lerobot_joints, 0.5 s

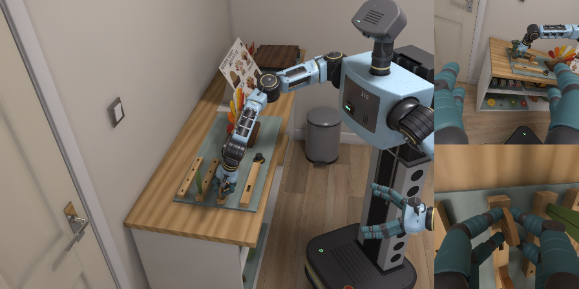R joints 85 10 -112 57 78 -69 88, 615 -121 73, 24 -23 -94, 79 -52 33, 4, tips 19 -10 131, 19 10 131, -19 11 130, -19 -10 130. L joints -34 35 64 117 126 -84 52, 341 395 321, 63 -74 -23, -66 -67 35, 112, tips 19 66 131, 19 -66 131, -19 -66 131, -19 66 131. Torso joints 714. Base. Camera 902 1006 1125, -20 -79 -58, -94 32 -10
{"right_j1.pos": 85.3, "right_j2.pos": 10.1, "right_j3.pos": -111.8, "right_j4.pos": 57.1, "right_j5.pos": 77.9, "right_j6.pos": -69.4, "right_j7.pos": 87.7, "right_grip.pos": 3, "right_thumb_x.pos": 18.6, "right_thumb_y.pos": -10.2, "right_thumb_z.pos": 130.6, "right_index_x.pos": 18.6, "right_index_y.pos": 9.6, "right_index_z.pos": 131.3, "right_middle_x.pos": -18.6, "right_middle_y.pos": 10.7, "right_middle_z.pos": 130.3, "right_ring_x.pos": -18.6, "right_ring_y.pos": -9.6, "right_ring_z.pos": 130.4, "left_j1.pos": -34.1, "left_j2.pos": 35.2, "left_j3.pos": 64.4, "left_j4.pos": 117.5, "left_j5.pos": 125.7, "left_j6.pos": -84.2, "left_j7.pos": 51.9, "left_grip.pos": 100, "left_thumb_x.pos": 18.6, "left_thumb_y.pos": 66.1, "left_thumb_z.pos": 131.0, "left_index_x.pos": 18.6, "left_index_y.pos": -66.2, "left_index_z.pos": 131.0, "left_middle_x.pos": -18.6, "left_middle_y.pos": -66.2, "left_middle_z.pos": 131.0, "left_ring_x.pos": -18.6, "left_ring_y.pos": 66.1, "left_ring_z.pos": 131.0, "t1.pos": 713.5, "forward.pos": 0.0, "left.pos": 0.0, "turn_left.pos": 0.0}

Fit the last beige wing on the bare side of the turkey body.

{"right_j1.pos": 89.1, "right_j2.pos": 12.2, "right_j3.pos": -110.4, "right_j4.pos": 61.2, "right_j5.pos": 79.0, "right_j6.pos": -73.5, "right_j7.pos": 87.7, "right_grip.pos": 0, "right_thumb_x.pos": 18.6, "right_thumb_y.pos": -0.3, "right_thumb_z.pos": 127.0, "right_index_x.pos": 18.6, "right_index_y.pos": -6.1, "right_index_z.pos": 124.4, "right_middle_x.pos": -18.6, "right_middle_y.pos": -2.6, "right_middle_z.pos": 124.2, "right_ring_x.pos": -18.6, "right_ring_y.pos": 4.1, "right_ring_z.pos": 124.2, "left_j1.pos": -34.2, "left_j2.pos": 35.1, "left_j3.pos": 64.4, "left_j4.pos": 117.5, "left_j5.pos": 125.7, "left_j6.pos": -84.2, "left_j7.pos": 51.8, "left_grip.pos": 100, "left_thumb_x.pos": 18.6, "left_thumb_y.pos": 66.1, "left_thumb_z.pos": 131.0, "left_index_x.pos": 18.6, "left_index_y.pos": -66.2, "left_index_z.pos": 131.0, "left_middle_x.pos": -18.6, "left_middle_y.pos": -66.2, "left_middle_z.pos": 131.0, "left_ring_x.pos": -18.6, "left_ring_y.pos": 66.2, "left_ring_z.pos": 131.0, "t1.pos": 714.3, "forward.pos": 0.3, "left.pos": 0.0, "turn_left.pos": 0.0}
